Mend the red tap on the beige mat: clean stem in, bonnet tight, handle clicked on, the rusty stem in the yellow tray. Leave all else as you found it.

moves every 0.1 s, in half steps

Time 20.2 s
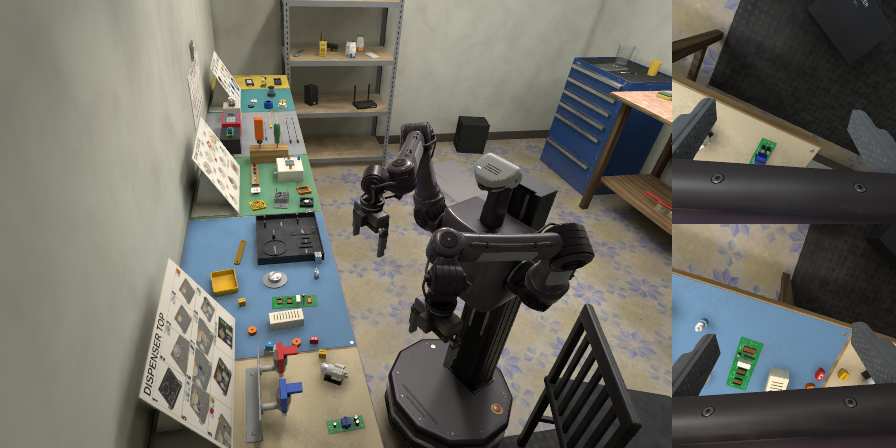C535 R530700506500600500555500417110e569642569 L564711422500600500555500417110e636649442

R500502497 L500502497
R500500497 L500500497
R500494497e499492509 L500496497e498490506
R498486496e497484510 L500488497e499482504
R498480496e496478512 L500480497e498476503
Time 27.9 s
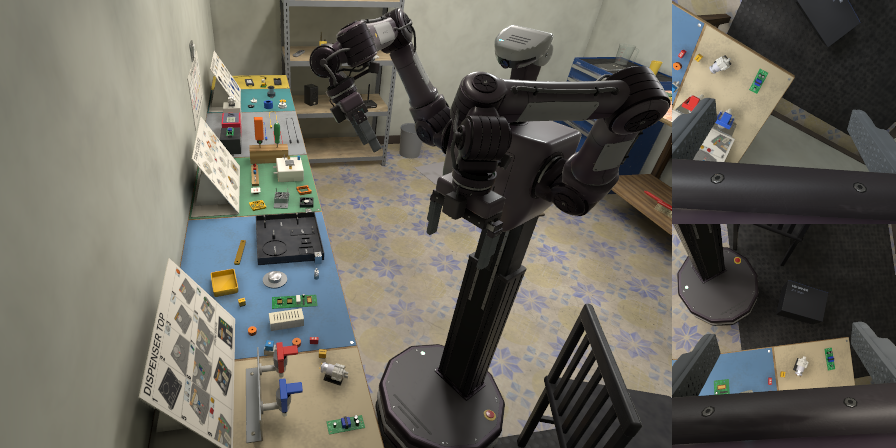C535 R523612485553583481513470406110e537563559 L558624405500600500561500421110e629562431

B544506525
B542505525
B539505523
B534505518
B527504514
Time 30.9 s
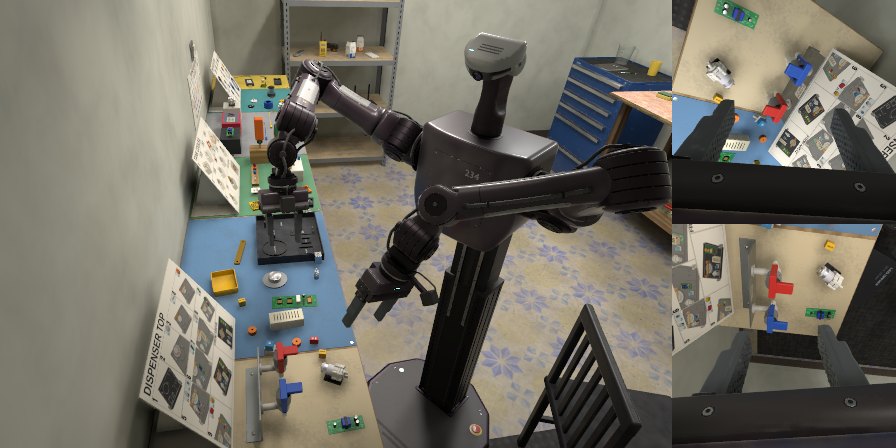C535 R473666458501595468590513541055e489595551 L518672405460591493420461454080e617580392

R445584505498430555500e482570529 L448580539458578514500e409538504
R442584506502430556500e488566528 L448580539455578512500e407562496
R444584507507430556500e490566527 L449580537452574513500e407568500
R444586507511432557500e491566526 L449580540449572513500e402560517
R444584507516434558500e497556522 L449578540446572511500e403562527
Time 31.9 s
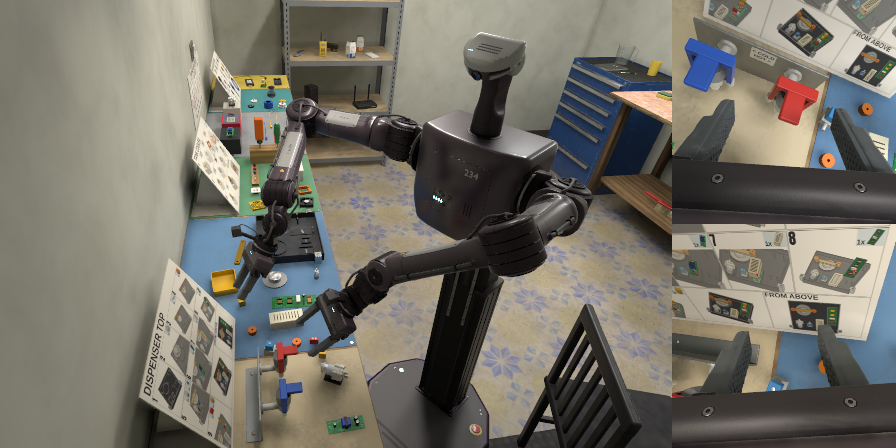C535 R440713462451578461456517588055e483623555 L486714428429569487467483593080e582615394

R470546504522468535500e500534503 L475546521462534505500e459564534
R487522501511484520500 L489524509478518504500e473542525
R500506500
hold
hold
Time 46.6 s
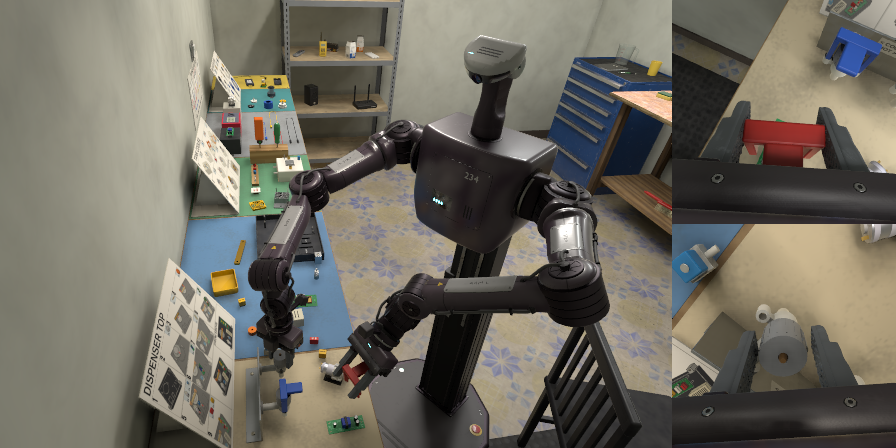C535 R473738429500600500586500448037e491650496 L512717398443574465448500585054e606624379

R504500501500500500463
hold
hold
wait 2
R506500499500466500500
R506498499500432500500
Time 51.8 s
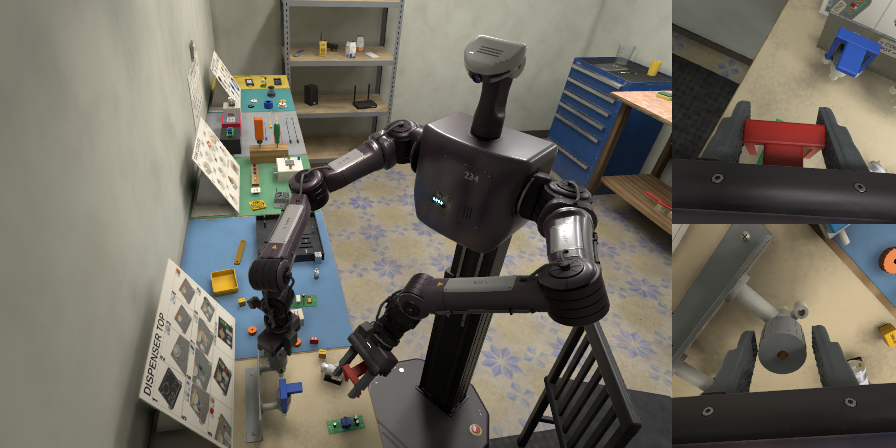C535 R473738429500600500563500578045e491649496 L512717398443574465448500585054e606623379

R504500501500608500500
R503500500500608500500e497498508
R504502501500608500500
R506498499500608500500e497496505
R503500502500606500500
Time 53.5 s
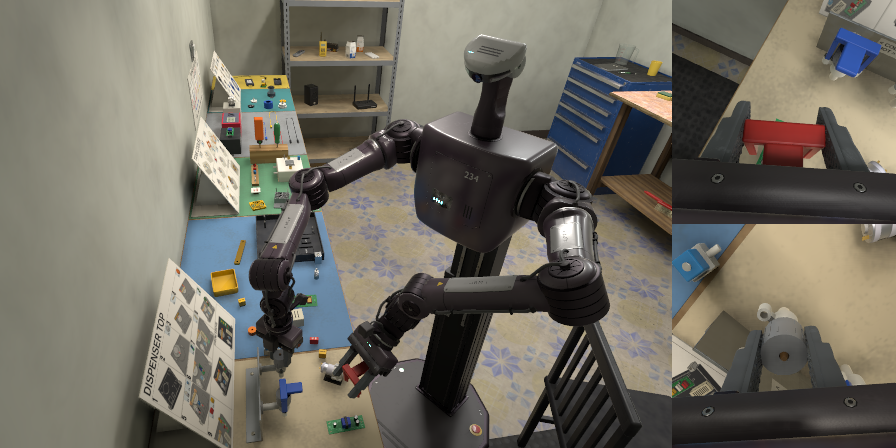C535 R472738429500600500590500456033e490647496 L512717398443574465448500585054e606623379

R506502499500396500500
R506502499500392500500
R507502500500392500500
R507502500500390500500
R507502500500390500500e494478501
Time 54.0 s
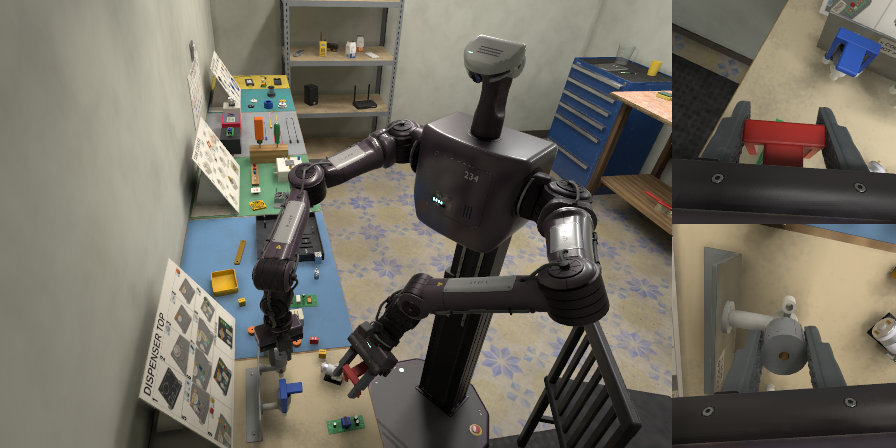C535 R472738429500600500585500553033e489643495 L511717398443574465448500585054e606623379

R507502500500390500500
R507502500500390500500
R507502500500390500500
R507502500500392500500
R509502501500392500500
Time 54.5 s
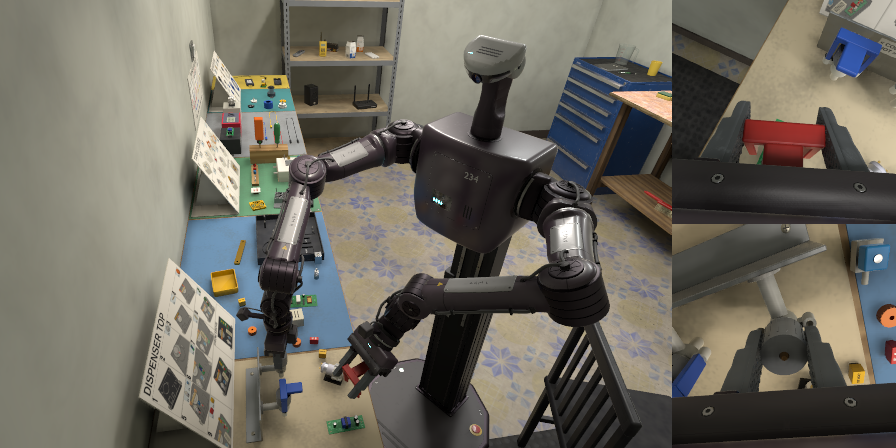C535 R472738429500600500498500600033e489637493 L512717398443574465448500585054e606624379

R509502501500390500500e500474497
R509502501500390500500
R509502501500392500500
R508502503500392500500
R508500503500390500500e497496505
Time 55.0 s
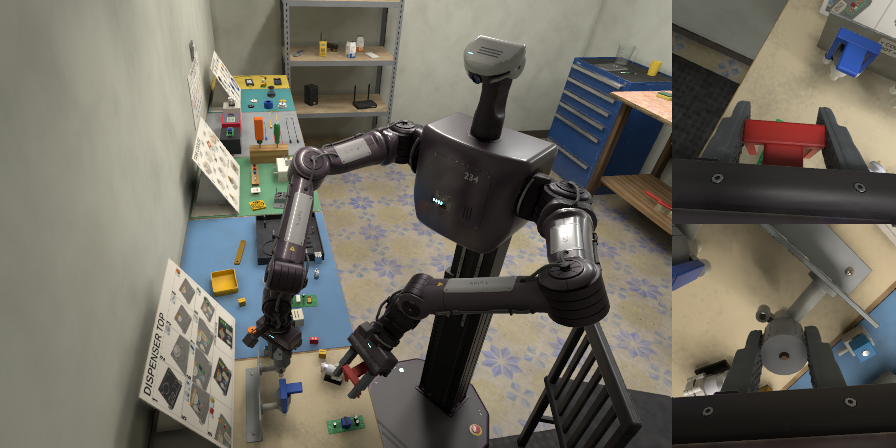C535 R472737429500600500413500550033e491629490 L512717398443574465448500585054e606624379

R508500503500390500500e493506507
R508502503500392500500e495504507
R508502503500392500500e494508505
R506502502500392500500e494508505
R506502502500404500500
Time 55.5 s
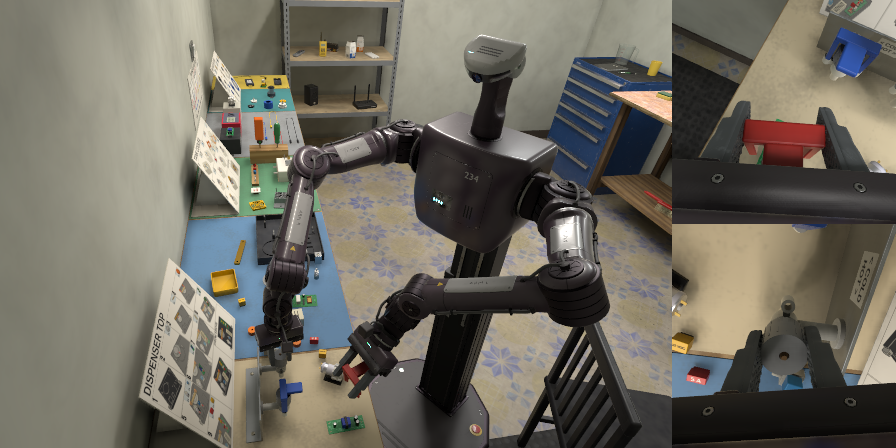C535 R472737429500600500413500451033e490629490 L512717398443574465448500585054e606624379

R505502503500422500512e495502507
R505502503500454500500
hold
hold
hold
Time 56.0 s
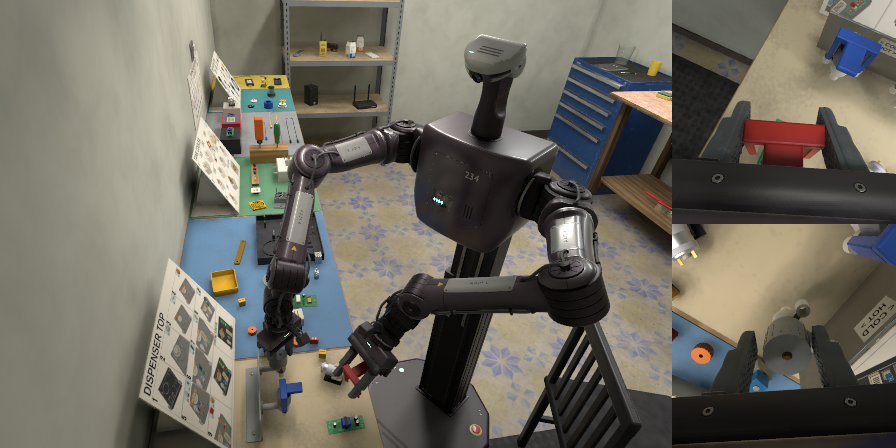C535 R473738429500600500437500422045e491628490 L512717398443574465448500585054e605623379

hold
R504500498500506500500
R504500498500534500500
R503500500500566500500
R502500501500590500500
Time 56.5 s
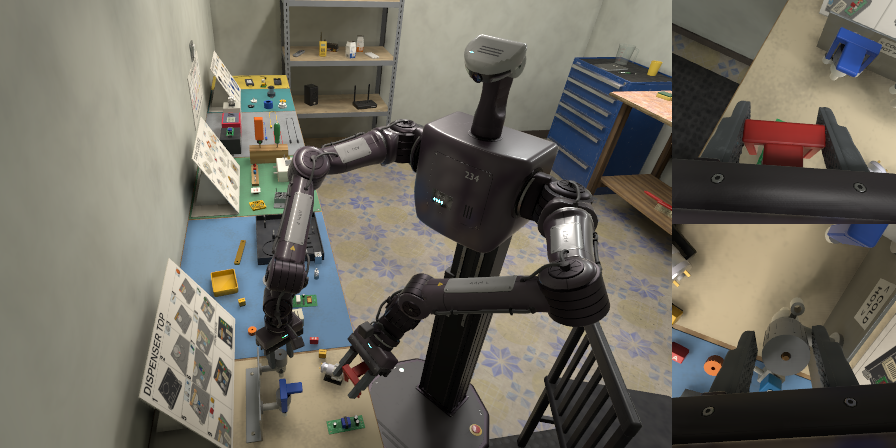C535 R473738429500600500419500441045e490630491 L512717398443574465448500585054e606623379

R504500501500602500500
R504500501500606500500
R503500500500606500500
R503502500500606500500
R504502501500608500500
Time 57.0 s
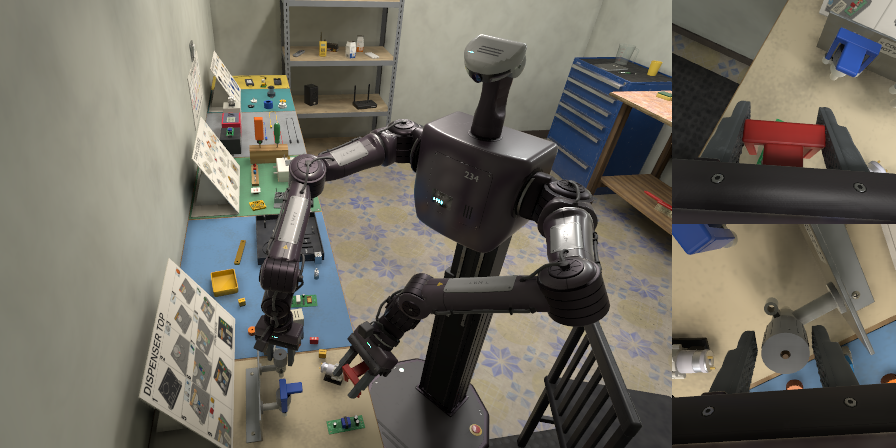C535 R473738429500600500407500536045e489637493 L512717398443574465448500585054e606623379

R504500501502608501500
R504500501502606501500
R504500501500606500500
R504500501500606500500
R503502500500606500500
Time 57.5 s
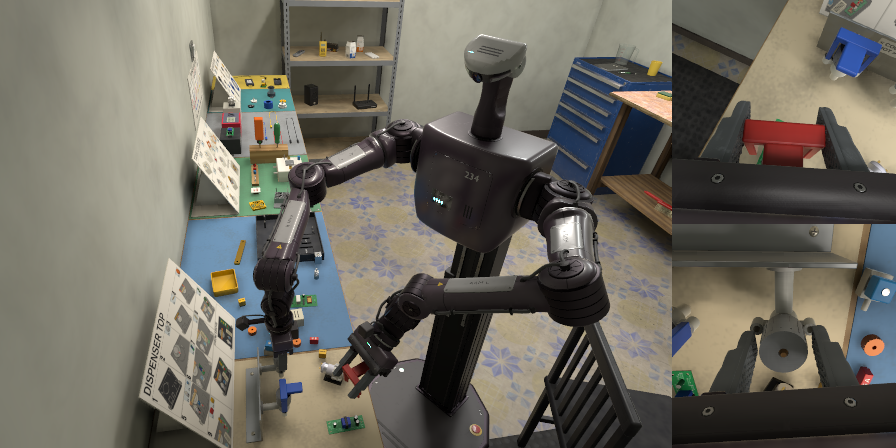C535 R473737429500600500483500598045e490644495 L512717398443574465448500585054e606623379

R504502501500608500500
R504500501500608500500
R503500502500606500500
R503500500500606500500
R503500500502608501500e499502504
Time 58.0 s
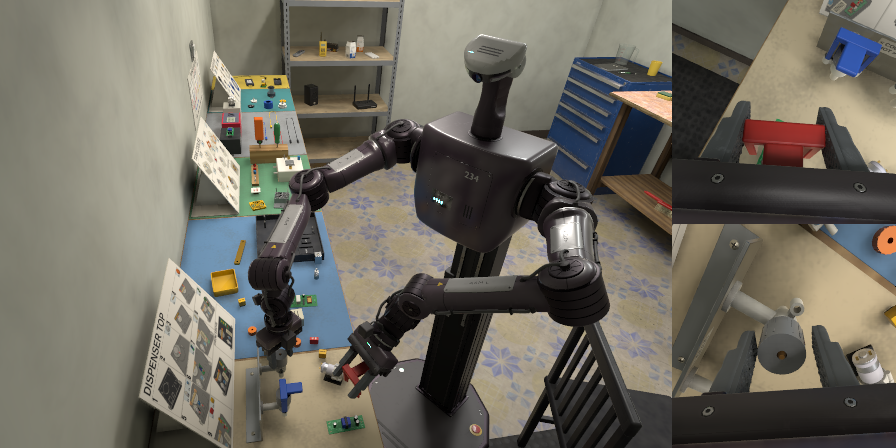C535 R473737429500600500575500566045e490649496 L512717398443574465448500585054e606623379

R504502501502606501500
R504500498500606500500e497496505
R504500501500608500500
R504498501500604500500e497498505
R503502502500592500500
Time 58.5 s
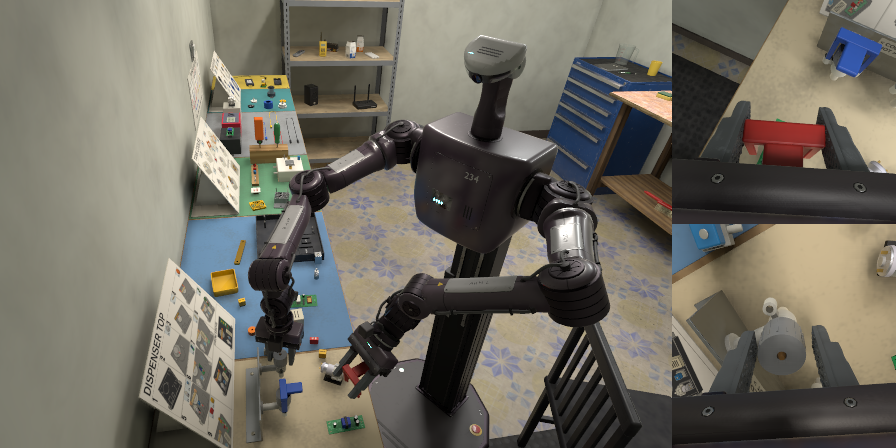C535 R473738429500600500596500471045e490649496 L512717398443574465448500585054e606624379

R503500500500572500460
R504500501500544500460e497500508
R504500501500518500460
hold
R504500501500500500465
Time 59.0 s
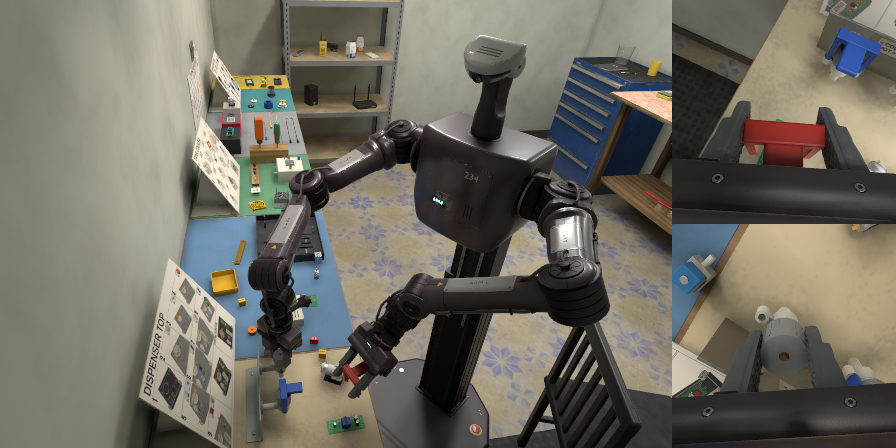C535 R472737429500600500579500439033e490649496 L512717398443574465448500585054e606624379

hold
hold
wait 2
R506500499500466500500
R506500499500430500500
R506500499500410500500
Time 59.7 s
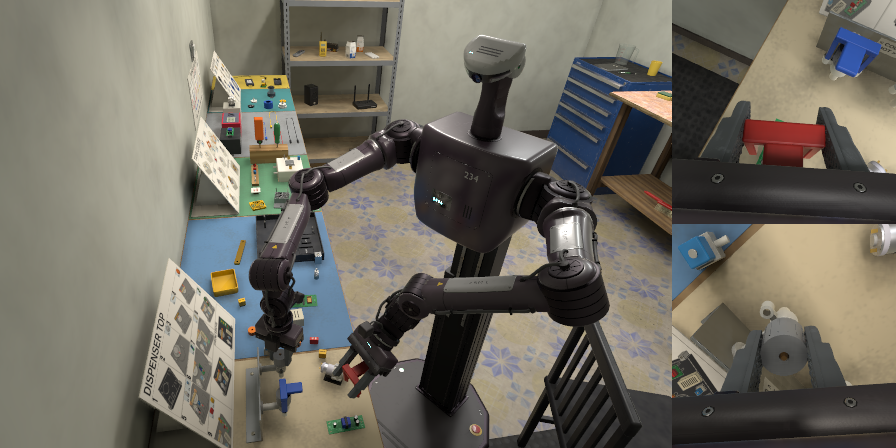C535 R472737429500600500595500469033e490648496 L512717398443574465448500585054e606624379

R506500499500400500500
R506500499500394500500
R507500500500394500500e492476504
R507500500500392500500
R507500500500394500500
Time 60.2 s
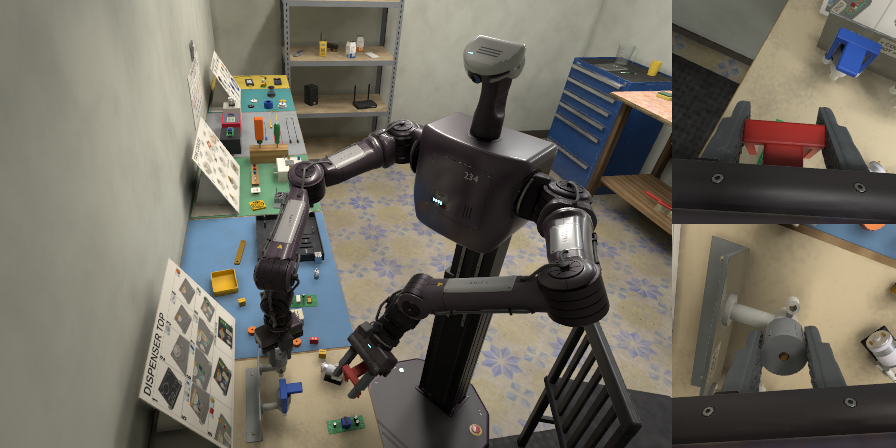C535 R472737429500600500577500563033e489642495 L512717398443574465448500585054e606624379

R507500500500394500500
R507500500500392500500
R507500500500392500500
R509500501500394500500
R509500501500394500500
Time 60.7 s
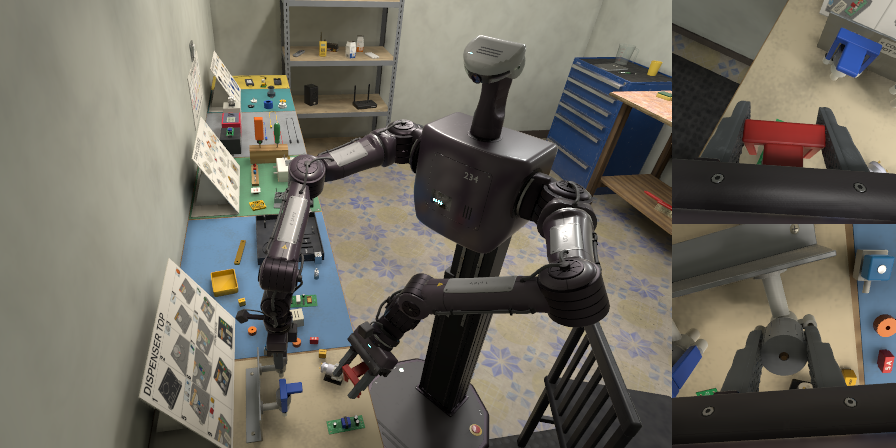C535 R472737429500600500488500599033e489637493 L512717398443574465448500585054e606624379

R509500501500394500500e499474494
R509500501500392500500
R509500501500392500500
R508500503500394500500
R508500503500394500500e498488499
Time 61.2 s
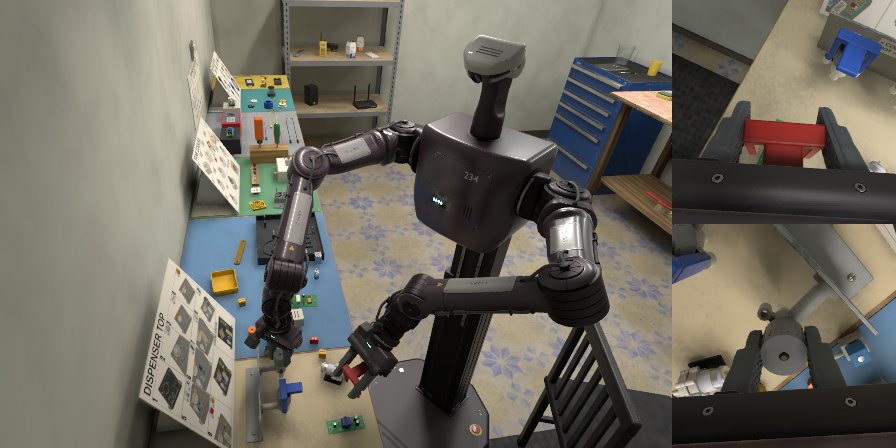C535 R472737429500600500409500542033e490630490 L512717398443574465448500585054e606624379

R508500503500394500500e497500505
R508500503500392500500e494510508
R508500503500392500500e496508509
R508500503500396500500e495502504
R505500503500408500500e495504507
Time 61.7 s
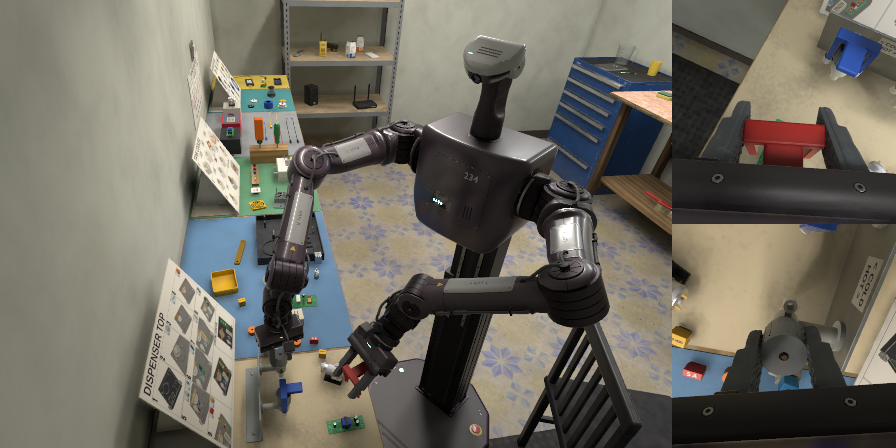C535 R473737429500600500415500447033e491629490 L512717398443574465448500585054e606624379

R505500503500424500500
R505496503500456500500
R505494503
hold
R504498501
hold
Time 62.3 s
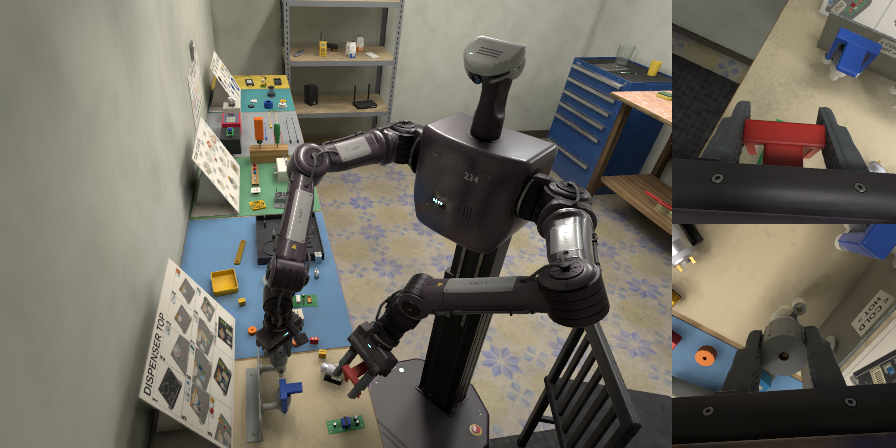C535 R473736429500600500433500426033e490627490 L512717398443574465448500585054e606624379

hold
R504460501500500500500
R507428507500502500500
R522450531500514500500
R542496559501528498500
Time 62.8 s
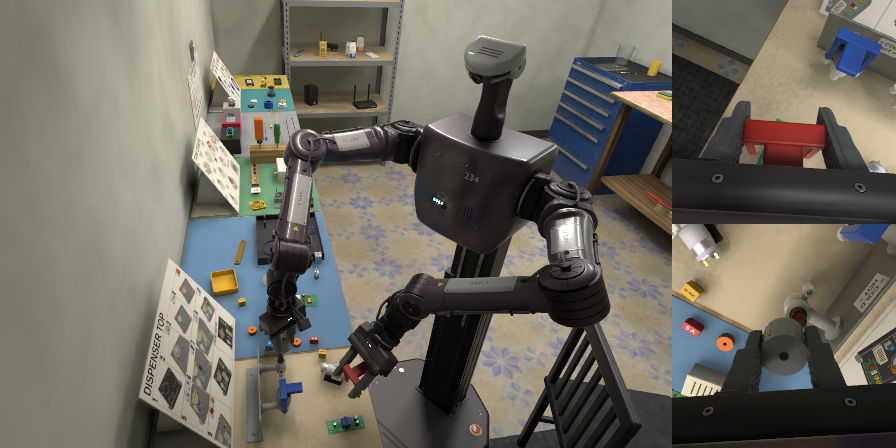C535 R476727434500600500428500431033e488621495 L512717398443574465448500585054e606624379

R555524578500538500500
R562536588500542500500
R568532595500544500500
R569524596500546500500
R568532595501546498500
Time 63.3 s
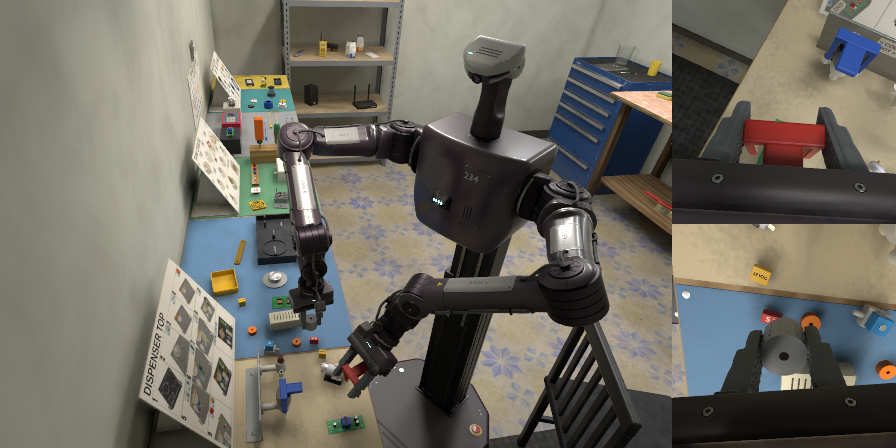C535 R492735459500600499406499466033e480625516 L512717398443574465448500585054e606624379

R564546589501544498500
R557560579500538500500
R547570565502532501500
R531572539501520498500
R514568515
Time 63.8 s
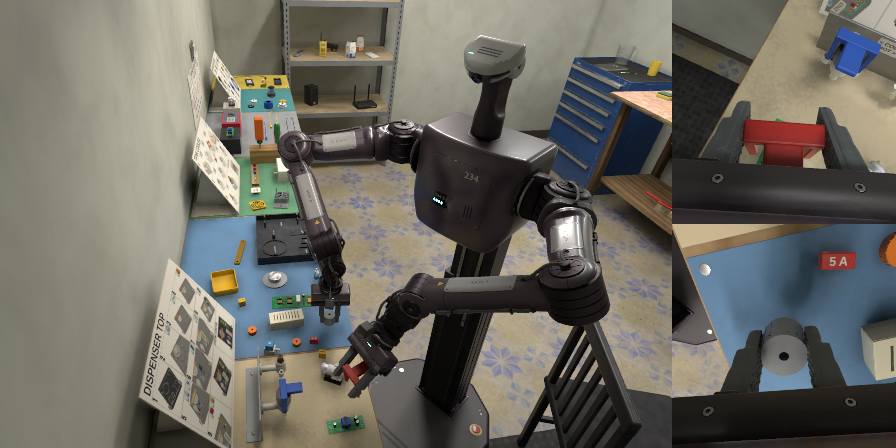C535 R504752476501600500400501494033e479636527 L512717398443574465448500585054e606624379

R504548501500500500500
R503528500500500503522
R503512500
R504504501500500500500
R503502500
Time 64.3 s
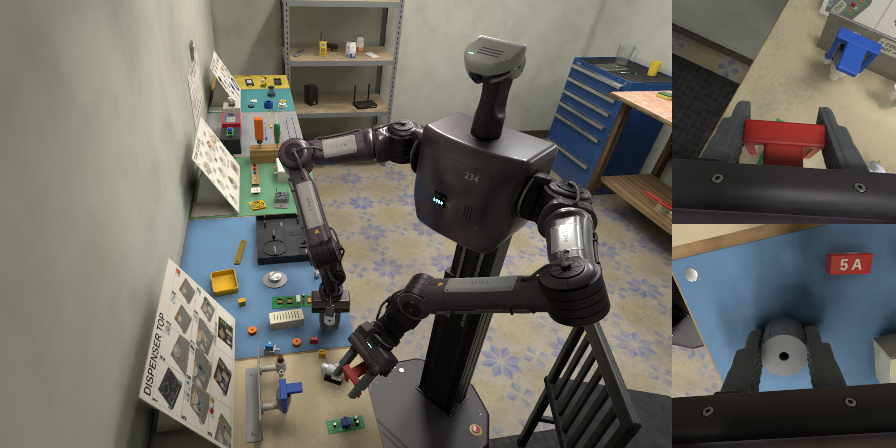C535 R504757476500600500400500494040e480640526 L512717398443574465448500585054e606624379

hold
hold
hold
R504500498
hold
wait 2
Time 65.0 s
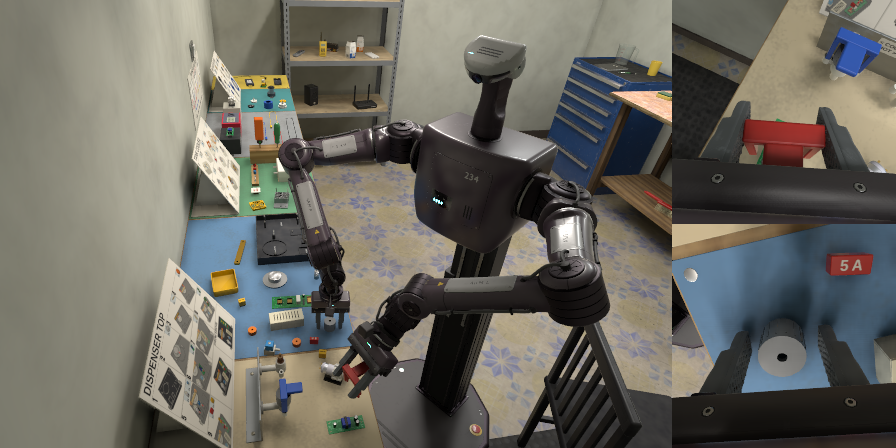C535 R504758476500600500400500494055e480640526 L512717398443574465448500585054e606624379

R503458500
R501416496499502502500
R489408477491510506500e496450544
R475420455484522513485e498462538
R461436433474534519500e500478532
